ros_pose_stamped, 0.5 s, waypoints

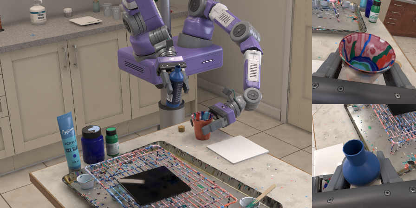R 501 -329 211, 75 -24 -61, -24 -97 8, 50. L 499 -236 49, -17 -95 -26, -98 17 0, 74. Camera 1818 -1295 819, -77 51 -37, 57 82 -4
right_pose: {position: {x: 0.5015, y: -0.3285, z: 0.2112}, orientation: {x: 0.893, y: -0.089, z: 0.431, w: 0.091}}
right_gripper: {position: 0.0497}
left_pose: {position: {x: 0.4994, y: -0.2361, z: 0.0486}, orientation: {x: 0.509, y: -0.608, z: 0.392, w: 0.466}}
left_gripper: {position: 0.0738}

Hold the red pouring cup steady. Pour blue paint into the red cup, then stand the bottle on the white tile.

right_pose: {position: {x: 0.4586, y: -0.2571, z: 0.1581}, orientation: {x: 0.953, y: 0.065, z: 0.296, w: -0.012}}
right_gripper: {position: 0.0462}
left_pose: {position: {x: 0.4994, y: -0.2361, z: 0.0485}, orientation: {x: 0.509, y: -0.608, z: 0.392, w: 0.466}}
left_gripper: {position: 0.0730}
